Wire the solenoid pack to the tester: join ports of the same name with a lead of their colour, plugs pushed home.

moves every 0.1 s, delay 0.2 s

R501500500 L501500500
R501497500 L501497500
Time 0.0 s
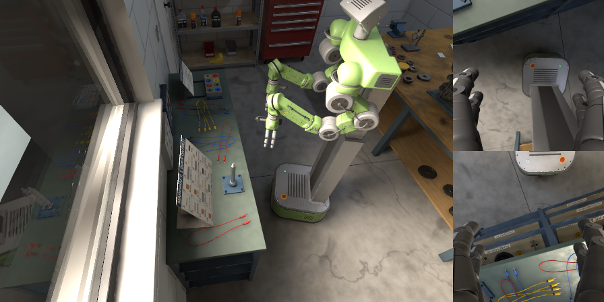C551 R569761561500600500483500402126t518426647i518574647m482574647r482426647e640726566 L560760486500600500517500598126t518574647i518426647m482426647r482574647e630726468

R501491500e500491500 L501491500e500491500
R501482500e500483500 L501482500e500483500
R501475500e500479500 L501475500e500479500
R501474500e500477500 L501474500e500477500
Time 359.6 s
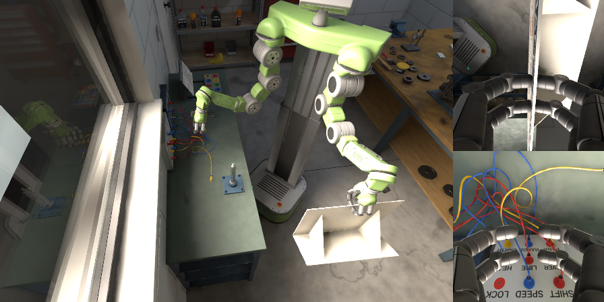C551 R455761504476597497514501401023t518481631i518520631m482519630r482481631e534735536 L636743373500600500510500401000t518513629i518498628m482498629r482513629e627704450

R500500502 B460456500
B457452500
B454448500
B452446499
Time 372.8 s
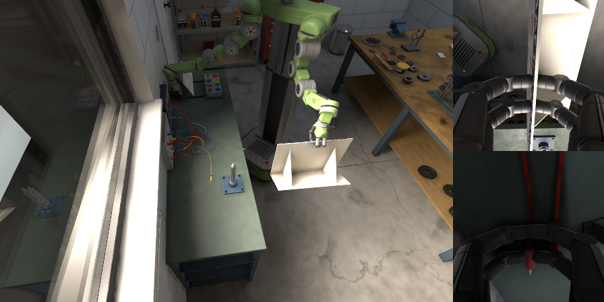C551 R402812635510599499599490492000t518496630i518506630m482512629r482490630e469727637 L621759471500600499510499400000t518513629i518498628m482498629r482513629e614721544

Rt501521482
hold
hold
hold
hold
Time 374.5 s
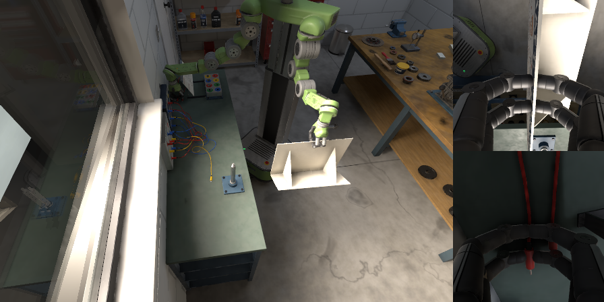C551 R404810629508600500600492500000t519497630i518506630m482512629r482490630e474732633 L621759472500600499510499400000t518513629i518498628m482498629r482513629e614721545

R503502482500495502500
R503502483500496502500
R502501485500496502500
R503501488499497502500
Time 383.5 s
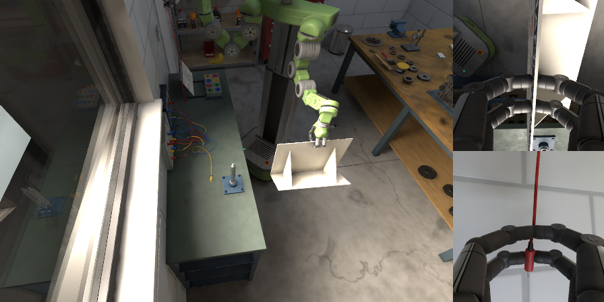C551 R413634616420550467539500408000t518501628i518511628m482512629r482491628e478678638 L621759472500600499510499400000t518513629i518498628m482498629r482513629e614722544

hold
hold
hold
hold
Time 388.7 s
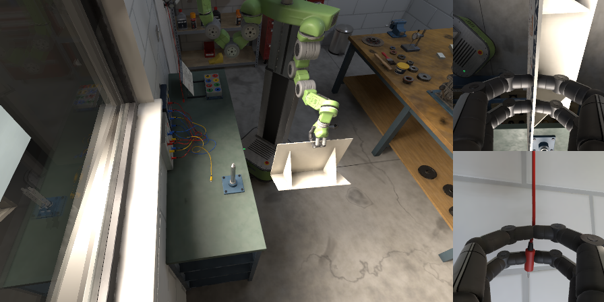C551 R413633616420550467539500408000t518501628i518511628m482512629r482491628e478677638 L621759472500600499510499400000t518513629i518498628m482498629r482513629e614722544

R503497500499500501500
R505493498499500503500
R509488494498500505500
R512484491497500506500
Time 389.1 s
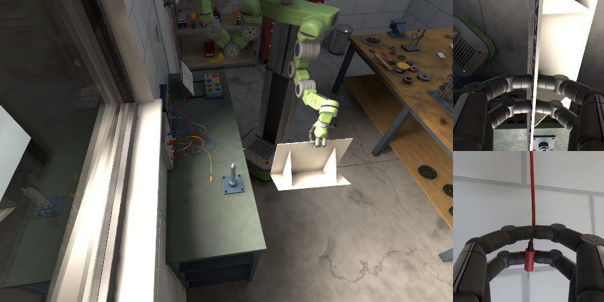C551 R414633616420549466539500408000t518501628i518511628m482512629r482491628e478678637 L621759472500600499510499400000t518513629i518498628m482498629r482513629e614722544

R517480487497500508500
R522478483497499509500e507498485
R528478477496499509500
R532478473496500508500
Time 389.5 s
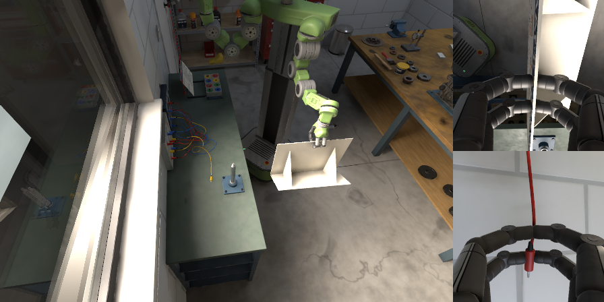C551 R419626611415540465539501408000t518501628i518511628m482512629r482491628e479677633 L621759472500600499510499400000t518513629i518498628m482498629r482513629e614722544

R536481470496500507500
R538486467497500506500
R540491465e522498453
R541495465e527497450
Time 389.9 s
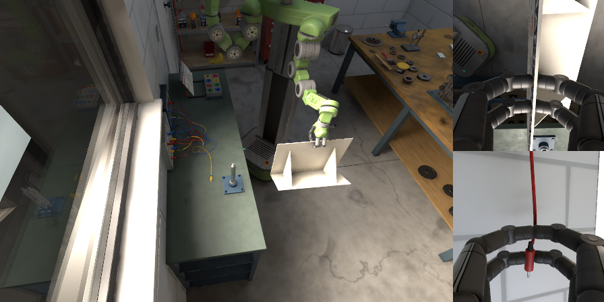C551 R432618599412528462539500408000t518501628i518511628m482512629r482491628e487676621 L621759472500600499510499400000t518513629i518498628m482498629r482513629e614722544

R541497465e534498450 Le500499500
R540500466500500500500
R538502468500499500500e538502454 Le500498500
R534504472
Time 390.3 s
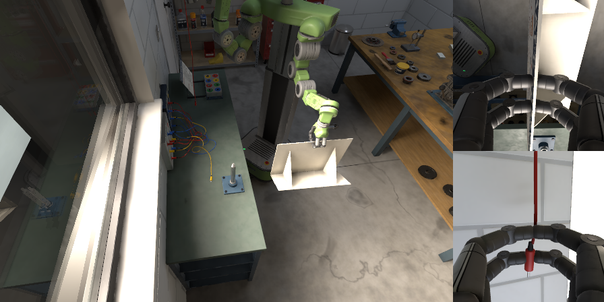C551 R448616584411526462539500408000t518501628i518511628m482512629r482491628e500676601 L621759471500600499510499400000t518513629i518498628m482498629r482513629e614721545

R529505476500498500500
R525507479500498500500
R521509482500497500500
R517511485500497499500
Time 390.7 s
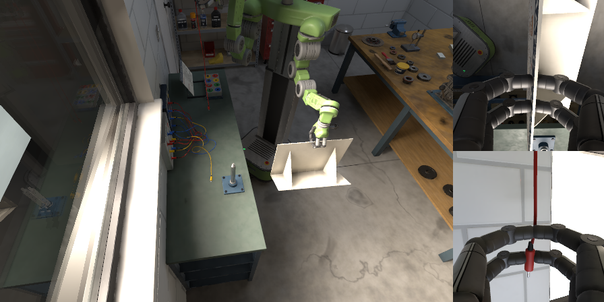C551 R462617572412525460541501409000t518501628i518511628m482512629r482491628e515678587 L621759471500600499510499400000t518513629i518498628m482498629r482513629e614721545

R515512488499497499500
R513513489500496500500
R513513490500496500500
R513512491500496500500
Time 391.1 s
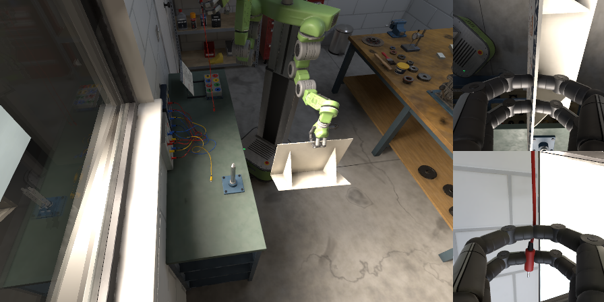C551 R470622565414526457545500411000t518501628i518511628m482512629r482491628e522683584 L621759471500600499510499400000t518513629i518498628m482498629r482513629e614721545

R513512490500496499500
R513513490500496499500
R513513490500496500500
R513512491500496500500
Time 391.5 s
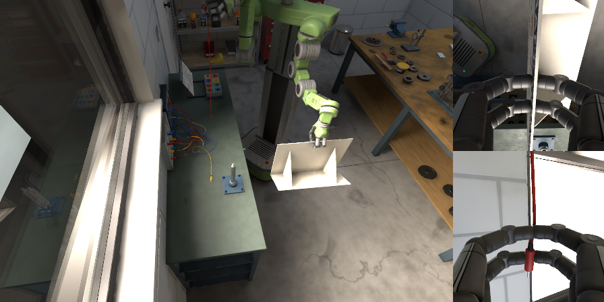C551 R475628560416526452550500413000t518501628i518511628m482512629r482491628e527688583 L621759471500600499510499400000t518513629i518498628m482498629r482513629e614721545

R513512490500496500500
R513513490500497500500
R513513490500497500500
R513513490500496499500
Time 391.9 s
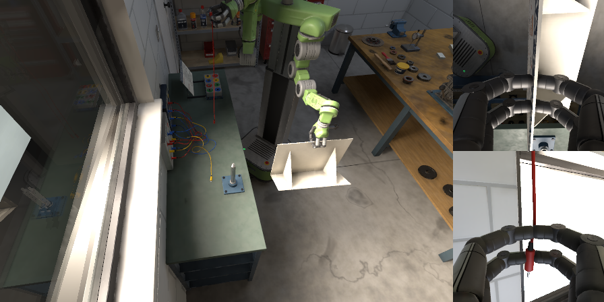C551 R481633555419525447555501416000t518501628i518511628m482512629r482491628e532694582 L621759471500600499510499400000t518513629i518498628m482498629r482513629e614721545

R512513491500496499500
R511513492500496500500
R510514493500497500500
R508515495500498500500
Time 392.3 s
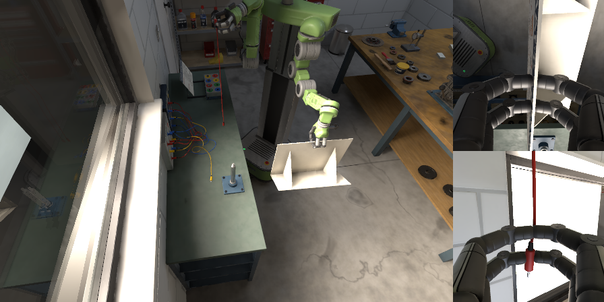C551 R486639550422526443559501419000t518501628i518511628m482512629r482491628e535700582 L621759471500600499510499400000t518513629i518498628m482498629r482513629e614721545

R506515496500498500500
R505516498
R503517500
R501518501
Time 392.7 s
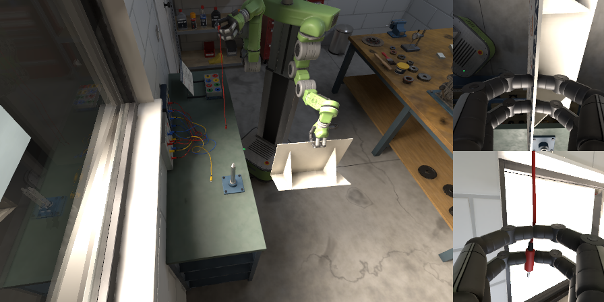C551 R489645547424525441562501421000t518501628i518511628m482512629r482491628e537706583 L621759471500600499510499400000t518513629i518498628m482498629r482513629e614721545

R499519502500500499500
R497521504501501498500
R495524505502503497500
R492527507503505496500
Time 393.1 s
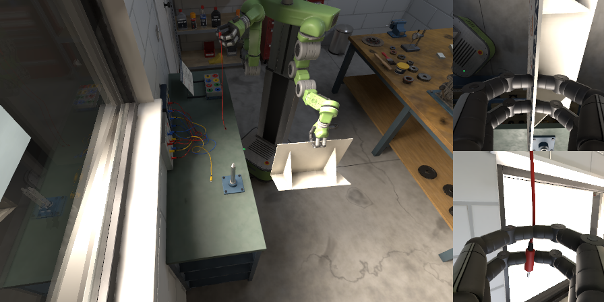C551 R490653546424526440562500421000t518501628i518511628m482512629r482491628e537714586 L621759471500600499510499400000t518513629i518498628m482498629r482513629e614721545

R490530509504507494500
R487533511504508493500
R483537514505509492500
R478540517506509490500
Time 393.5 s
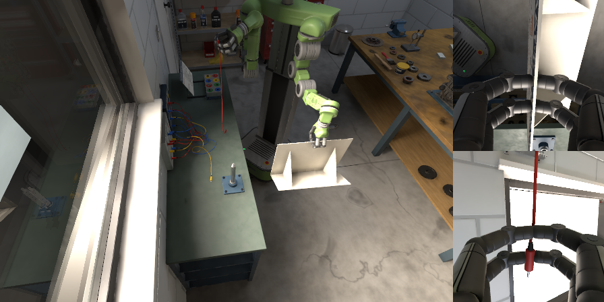C551 R486665549422533448556500417000t518501628i518511628m482512629r482491628e535721590 L621759471500600499510499400000t518513629i518498628m482498629r482513629e614721545

R474542520506509489500
R471543521506508488500e482512530
R469543524506507488500e483510538 Le500500500
R467544526505505488500
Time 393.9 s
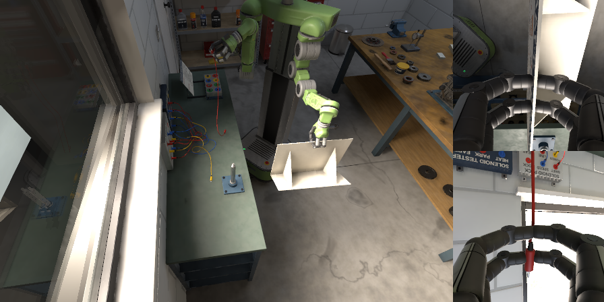C551 R475684556422550462544500410000t518501628i518511628m482512629r482491628e528727600 L621759471500600499510499400000t518513629i518498628m482498629r482513629e614721545

R466546527505503489500
R466548525504501491500
R467550524503500492500
R469551523503500493500
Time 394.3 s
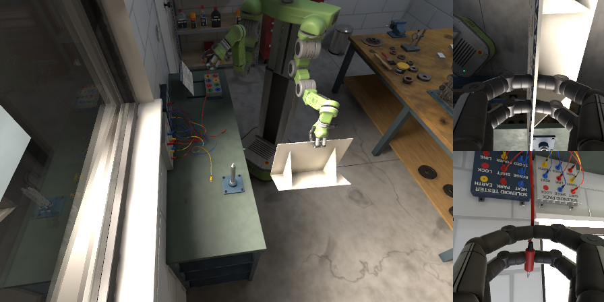C551 R463701566428562469540500408000t518501628i518511628m482512629r482491628e521735612 L621759472500600499510499400000t518513629i518498628m482498629r482513629e614721545

R472553522503501494500
R474555521503501495500
R475556519503502494500
R475557516503503491500
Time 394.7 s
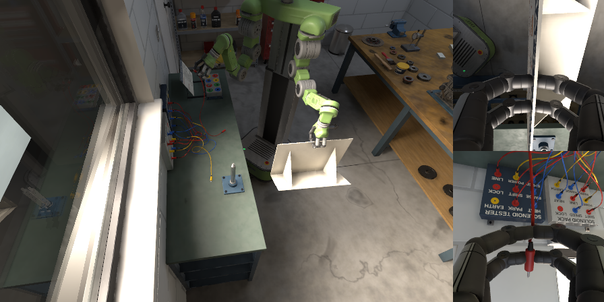C551 R451723574434570472539500408000t518501628i518511628m482512629r482491628e519748621 L621759471500600499510499400000t518513629i518498628m482498629r482513629e614721545

R474557513505505487500
R473556512506506483500
R471555511507507479500
R469553511507509476500
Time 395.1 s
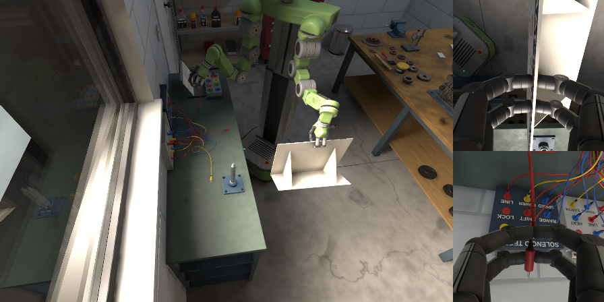C551 R441747580444580479534500406000t518501628i518511628m482512629r482491628e517753624 L621759471500600499510499400000t518513629i518498628m482498629r482513629e614721545

R469548509507509476500
R471544508506509477500
R475538507505507480500
R480532506503506483500
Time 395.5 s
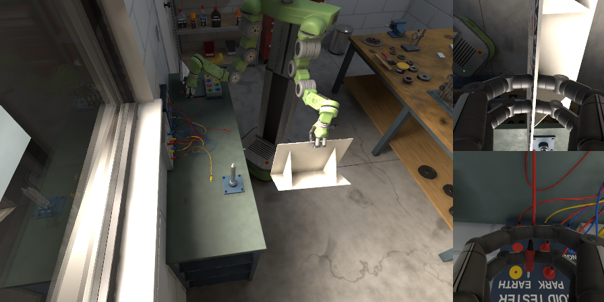C551 R429769584472596493523500403000t518501628i518511628m482512629r482491628e502748620 L621759471500600499510499400000t518513629i518498628m482498629r482513629e614721545

R486524504502504489500
R490517502501503493500
R494511501
R497506501
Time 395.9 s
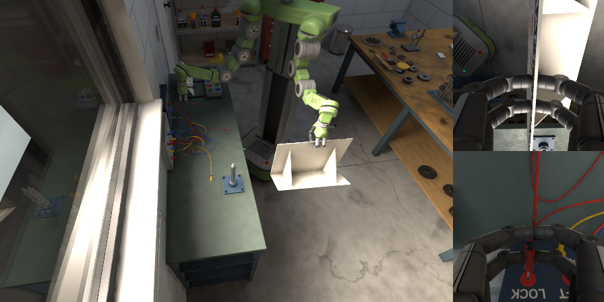C551 R421782586494600499515500401000t518501628i518511628m482512629r482491628e492743617 L621759471500600499510499400000t518513629i518498628m482498629r482513629e614721545

hold
hold
hold
hold
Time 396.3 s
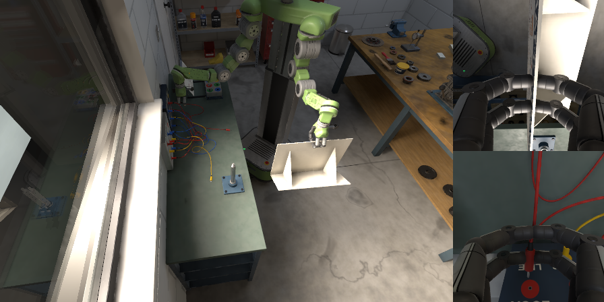C551 R420785586495600499514500401000t518501628i518511628m482512629r482491628e491743617 L621759471500600499510499400000t518513629i518498628m482498629r482513629e614721545

R496501500500498500500
R493502500500497500500
R490502500500496501500
R490503501500496501500
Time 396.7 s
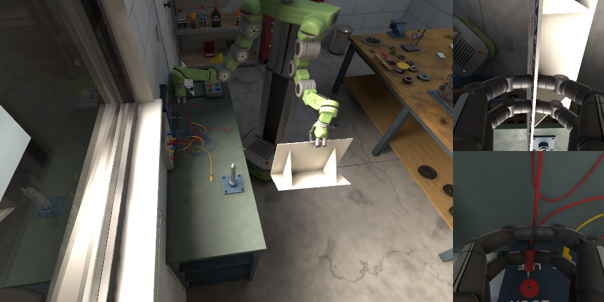C551 R419785586495600499517500401000t518501628i518511628m482512629r482491628e490742617 L621759471500600499510499400000t518513629i518498628m482498629r482513629e614721545

R491503501501496501500
R491502501501496501500
R492501500
R493500500
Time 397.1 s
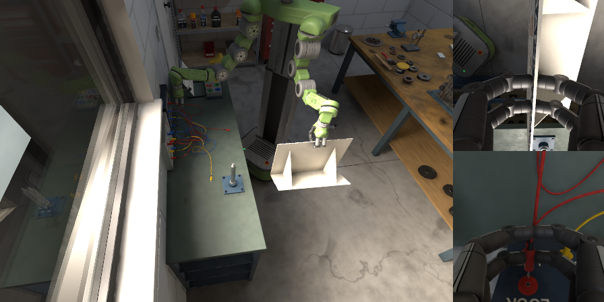C551 R415787586494600500522501402000t518501628i518511628m482512629r482491628e487740616 L621759471500600499510499400000t518513629i518498628m482498629r482513629e614721545

R494499500
R494498500
R495494500
R495491501
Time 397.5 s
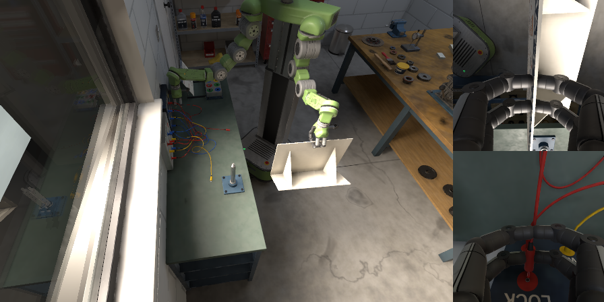C551 R411787586494600500523502403000t518501628i518511628m482512629r482491628e485739616 L621759471500600499510499400000t518513629i518498628m482498629r482513629e614721545

R495492501
R492494500m500469475
R490495499i500472478
R488495499r500530476
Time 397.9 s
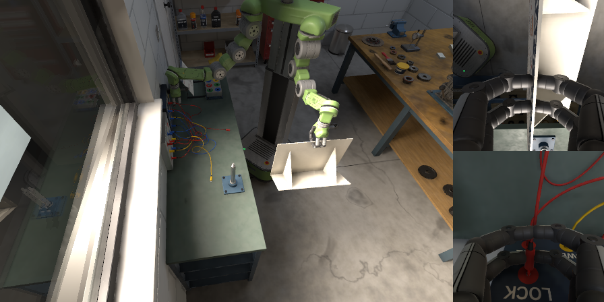C551 R411785586495600500523501403000t518501628i518511628m482512630r482491628e483737615 L621759472500600499510499400000t518513629i518498628m482498629r482513629e614721545

R490497500
R488496500t500518484m500469474
R486495499
R487497499
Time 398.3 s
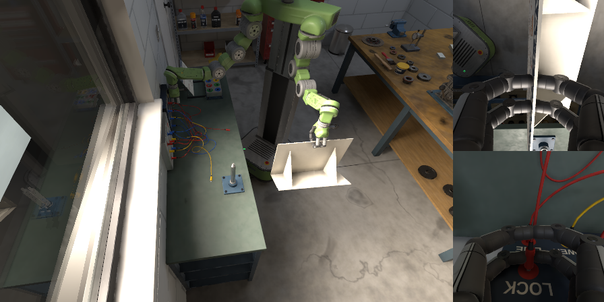C551 R408785585495600500523501403000t518501628i518511628m482512630r482491629e481735614 L622759472500600499510499400000t518513629i518498628m482498629r482513629e614721545

hold
hold
hold
R491497500
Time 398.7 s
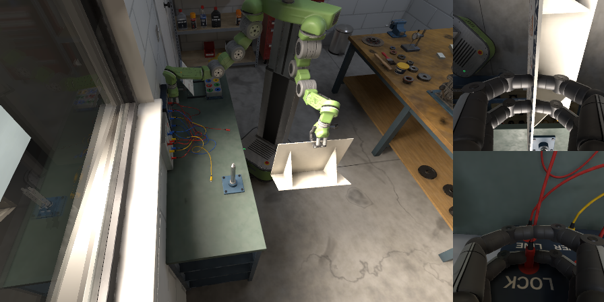C551 R407785585495600500522501403000t518501628i518511628m482512630r482491629e480734614 L622759472500600499510499400000t518513629i518498628m482498629r482513629e614721544

R497497501
R502498501
R503498501
hold
R502498501
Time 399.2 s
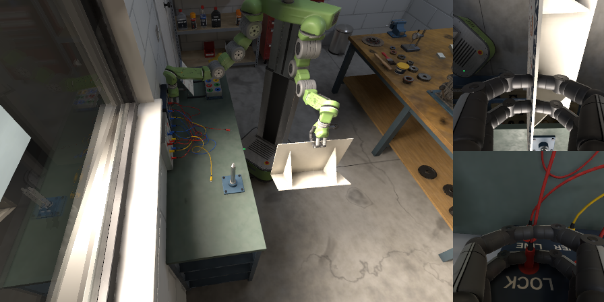C551 R408785585494600500523502403000t518501628i518511628m482512630r482490629e481736615 L621759471500600499510499400000t518513629i518498628m482498629r482513629e613721544

hold
hold
R501499501
hold
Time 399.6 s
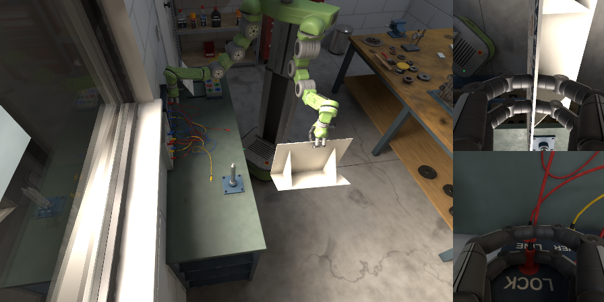C551 R408784585494600500523501403000t518501628i518511628m482512630r482491629e481735615 L621759471500600499510499400000t518513629i518498628m482498629r482513629e614721545

hold
hold
hold
R501499501500500500500
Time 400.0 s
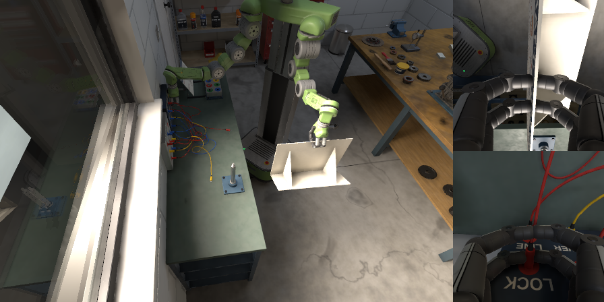C551 R408784585495600500523501403000t518501628i518511628m482512630r482491629e481735615 L621759471500600499510499400000t518513629i518498628m482498629r482513629e614721545

hold
hold
hold
Rt500517485i500473479m500469475r500529477
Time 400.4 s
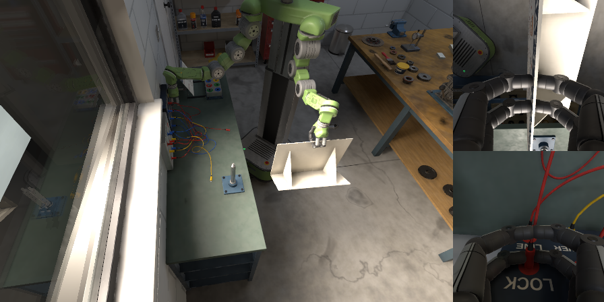C551 R408784585495600500523501403000t518501628i518511628m482512630r482491629e481735615 L621759471500600499510499400000t518513629i518498628m482498629r482513629e614721545

Rt500507493i500481488m500479485r500519487
Rt500490501i500498499m500496496r500502498
Rt500481502i500508502m500507500r500491501
Rt500483502i500511503m500508500r500490501
Ri500512504m500508501r500490502
Ri500510504m500504501r500496501
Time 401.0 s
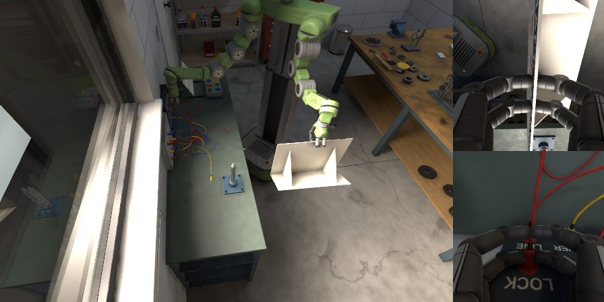C551 R408784585495600500523502403008t518487630i518512628m482515630r482486629e481735615 L621759471500600499510499400000t518513629i518498628m482498629r482513629e614721545

Ri500505502m500501500
Ri500499500m500499500r500501500
hold
R501498501
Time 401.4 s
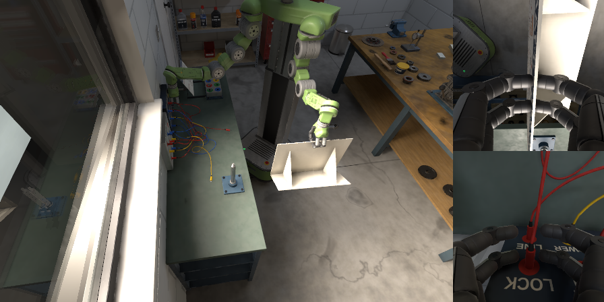C551 R408785585495600500523502403026t518481630i518522632m482520631r482480631e481735615 L621759471500600499510499400000t518513629i518498628m482498629r482513629e614721545

R503495501
R504490502499500502500
R505482502499500504500
R507473502498499507500
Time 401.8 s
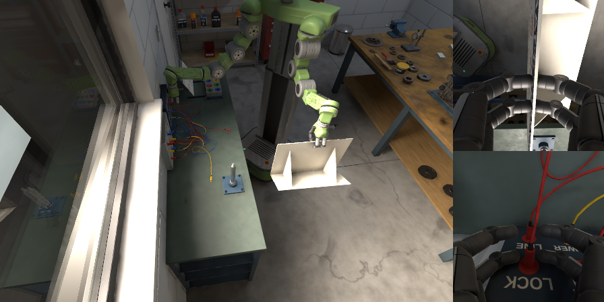C551 R408783585494600500523502403023t518481630i518520631m482519630r482480631e482736615 L621759471500600499510499400000t518513629i518498628m482498629r482513629e614721545

R511465502497496510500
R518463503497492512500
R527466504496485512500
R538474505496477510500
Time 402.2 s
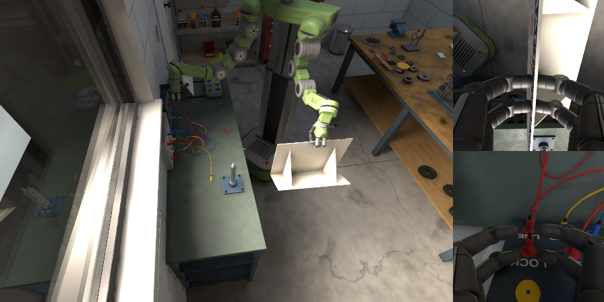C551 R411772586483598496526501403023t518481630i518520631m482519630r482480631e489740617 L621759471500600499510499400000t518513629i518498628m482498629r482513629e614721545

R549485507497469505500
R557494508499464501500
R561499508501461498500
R563501508502459497500
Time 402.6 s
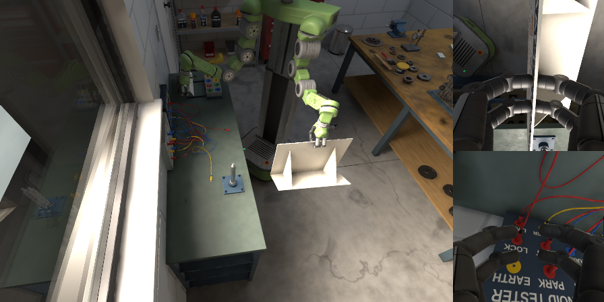C551 R428762587474595483558501418023t518481630i518520631m482519630r482480631e504747624 L621759471500600499510499400000t518513629i518498628m482498629r482513629e614721545

R563502507502459497500
R560505506502461497500
R552514505505467497500
R541525504508474497500
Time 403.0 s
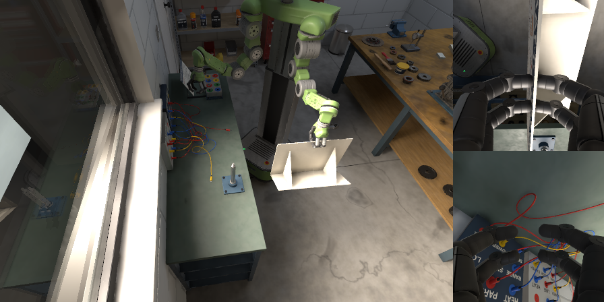C551 R453762590488596475592501461023t518481630i518520631m482519630r482480631e522744631 L621759471500600499510499400000t518513629i518498628m482498629r482513629e614721545

R527538503511482497500
R515545502512489497500
R506547501512495498500
R502540500511498499500
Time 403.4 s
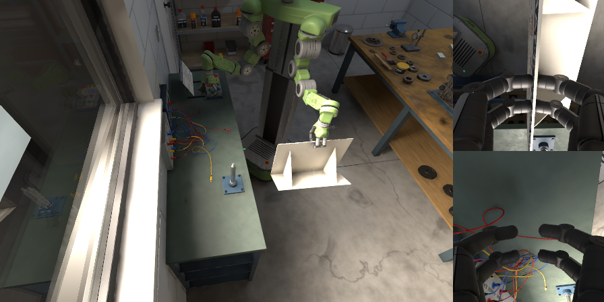C551 R469774591499599485600500494023t518481630i518520631m482519630r482480631e530746634 L621759471500600499510499400000t518513629i518498628m482498629r482513629e614721544

R501529500508500500500
R501518501505501500500
hold
Re506479504
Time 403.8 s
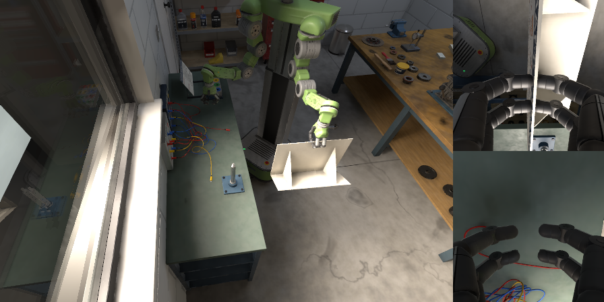C551 R470789591501600499600499497023t518481630i518520631m482519630r482480631e530750633 L621759471500600499510499400000t518513629i518498628m482498629r482513629e614721545

hold
R500500501
B501501500
B507507500
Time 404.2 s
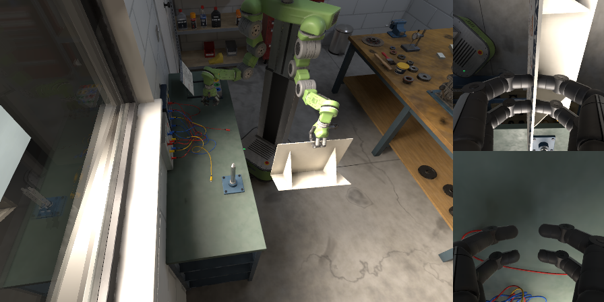C551 R470790591500600500600500496023t518481630i518520631m482519630r482480631e530750633 L621759471500600499510499400000t518513629i518498628m482498629r482513629e614721545

B517518500
B527529501
B535538501
B541543501
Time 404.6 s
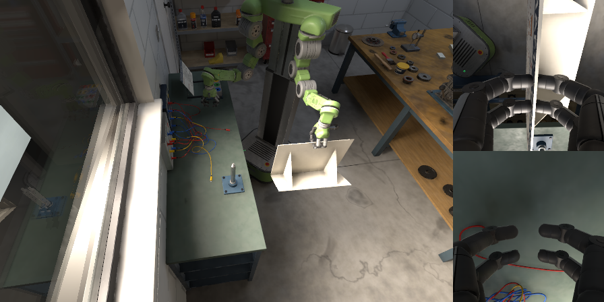C551 R471790584501600499600499496023t518481630i518520631m482519630r482480631e531750625 L622758465500600498510498401000t518513629i518498628m482498629r482513629e615721536

B544545501
B542543501
B536538500
B528530500
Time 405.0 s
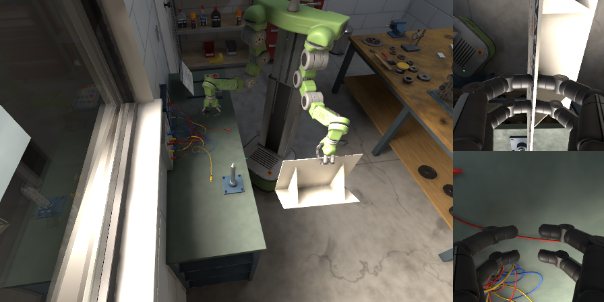C551 R474790556500600500600500496023t518481630i518520631m482519630r482480631e533750600 L626760437500600500510500401000t518513629i518498628m482498629r482513629e618721511

B519521500
B509510501
hold
hold
